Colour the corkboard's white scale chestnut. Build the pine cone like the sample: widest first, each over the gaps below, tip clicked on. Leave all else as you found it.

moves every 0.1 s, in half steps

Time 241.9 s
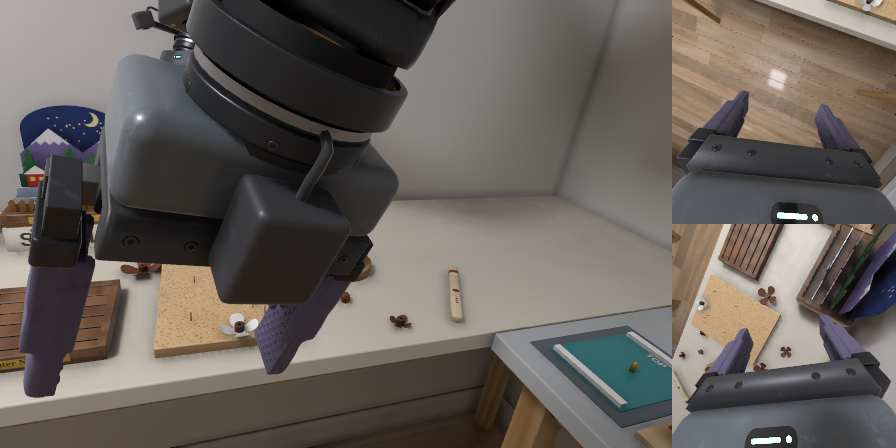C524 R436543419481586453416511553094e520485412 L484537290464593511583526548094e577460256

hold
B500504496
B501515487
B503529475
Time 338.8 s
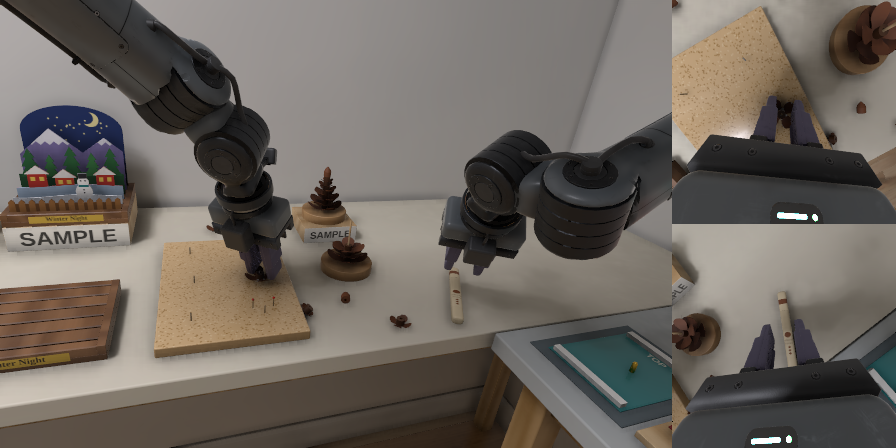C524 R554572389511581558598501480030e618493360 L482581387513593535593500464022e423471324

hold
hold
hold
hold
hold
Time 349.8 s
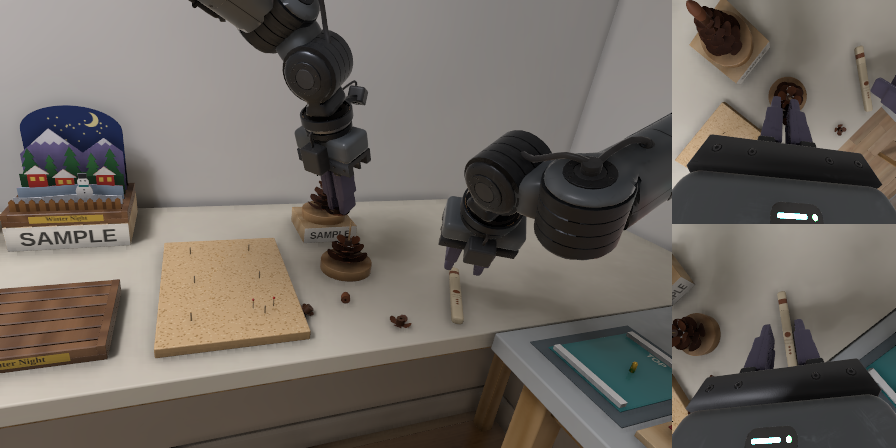C524 R554572389511581557598501480030e618493360 L510560403525593527574500433011e436469341

L512508495
L504508498500502498500
hold
hold
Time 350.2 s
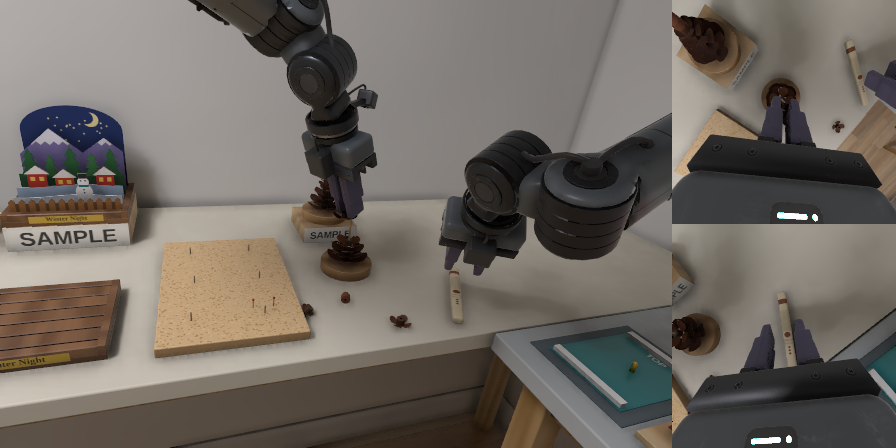C524 R554572389511581557598501480030e618493360 L512561402527593526570500429011e436469341

hold
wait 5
L504502504
L507502507
L509500509
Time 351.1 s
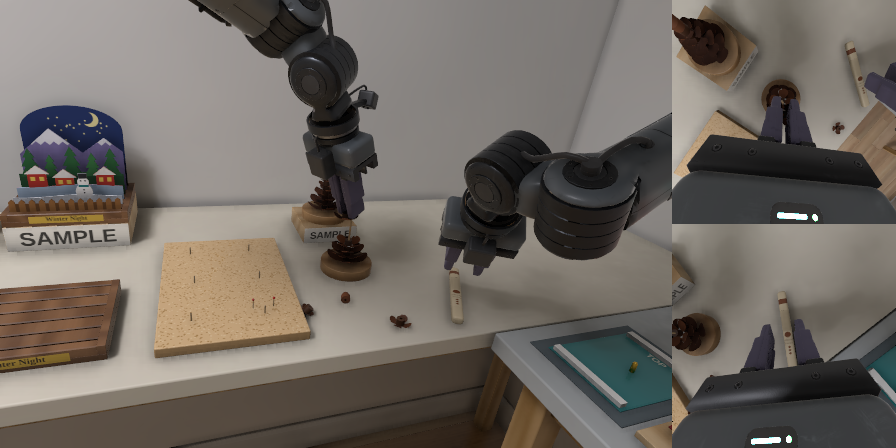C524 R554572389511581558598501480030e618493360 L512561403527593526570500429011e437470342

L509502511
L509502511
L507502509
L504502504
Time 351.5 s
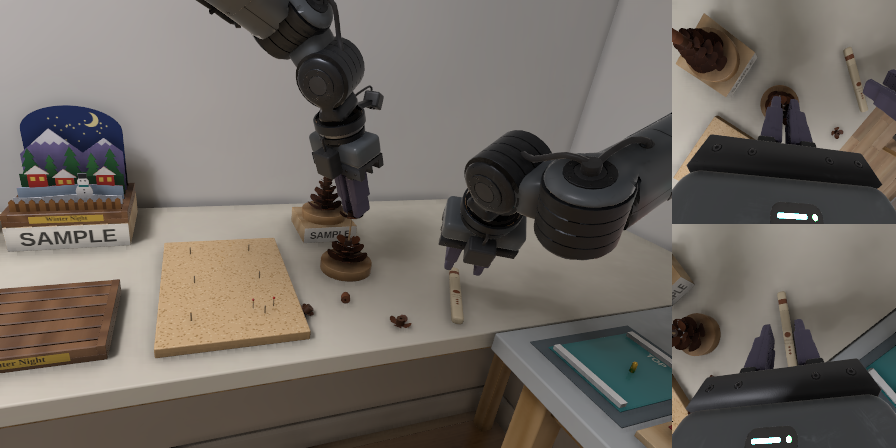C524 R554572389511581558598501480030e618493360 L514562405527593526570500429011e440470344

L500504502
L500508500
L500510500
L500508498
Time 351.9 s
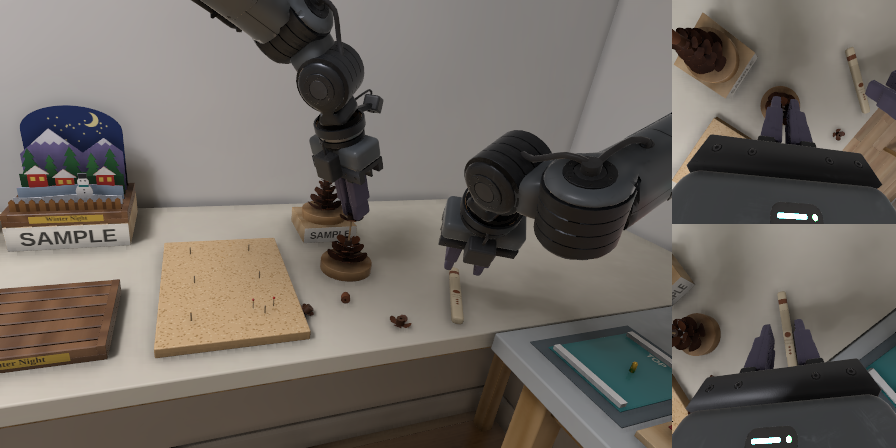C524 R554572389511581558598501480030e618493360 L514563406527593526570500429011e440470344

L500506498
hold
hold
hold
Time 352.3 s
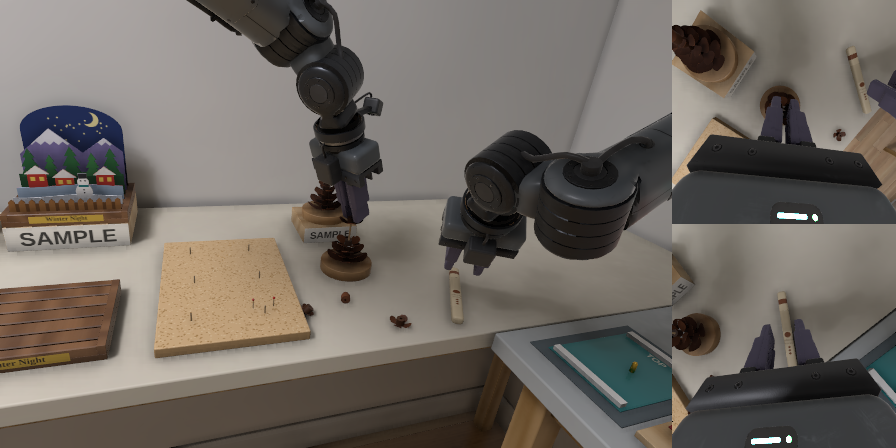C524 R554572389511581558598501480030e618493360 L514564405527593526570500429011e440471344

R500486500 L500508500
R494476496498496500492 L500518500
R468486479490480499500 L500528500
R439502459482466499500 L500530500
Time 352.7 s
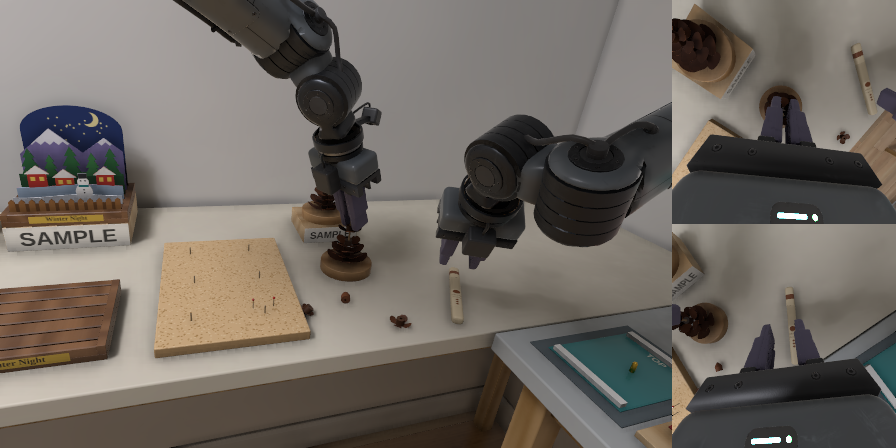C524 R549569386506584554599499490030e618493362 L514569405527593526570500429011e442472343

R418516443476454498500 L500524500
R411522437474450500500 L498516500500500502508
R426524446478458500500 L500508500
R447524462484468501500
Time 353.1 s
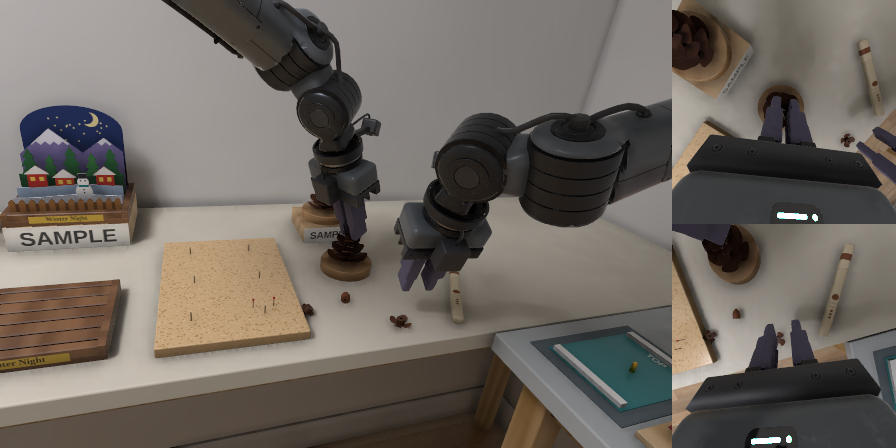C524 R533574374493592539598499522022e619495353 L514572405526593526570500429012e444473344

R472524480490482501500
R489522491
R498514498
hold
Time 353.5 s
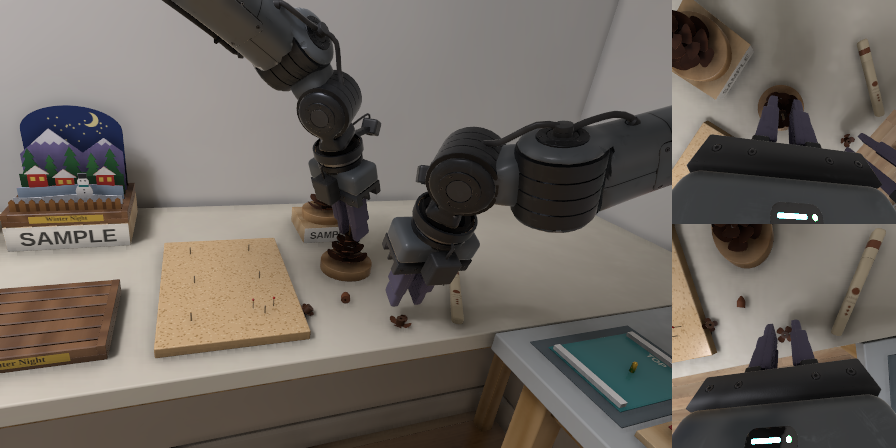C524 R530578372490593536596500527022e618497348 L514571405526593526570500429019e444473344

hold
R500500500 L500498500
L500486500
L498472500
L492452495
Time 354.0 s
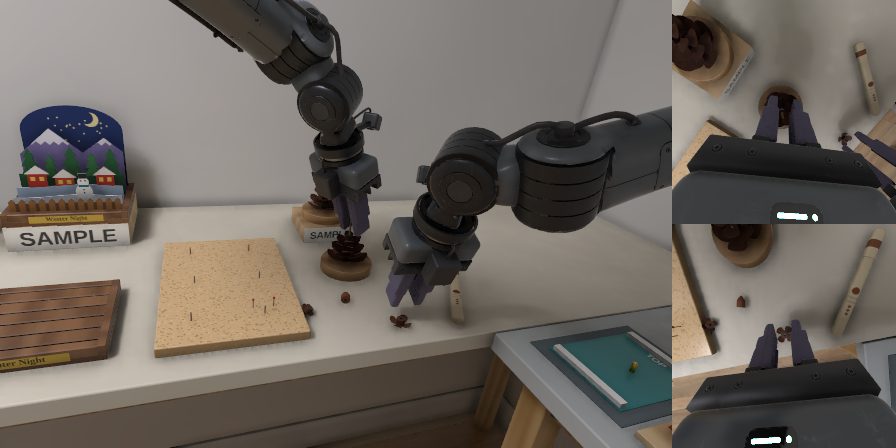C524 R530578372490593536596500527022e618497348 L514568405526593526570500429019e442472344

L483438485502500498500
L461452463502502496500
L437476439502502496500
L426490426504500496500
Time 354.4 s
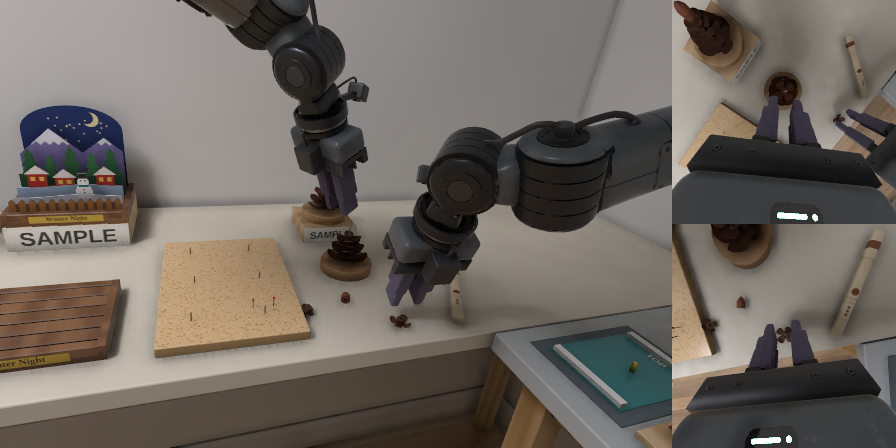C524 R530578372490593536596500527022e619497348 L506558398528592528570500429019e429468336

L424494426504500494500
L424496426504502494500
L426494428504502496500
L431496432504500496500
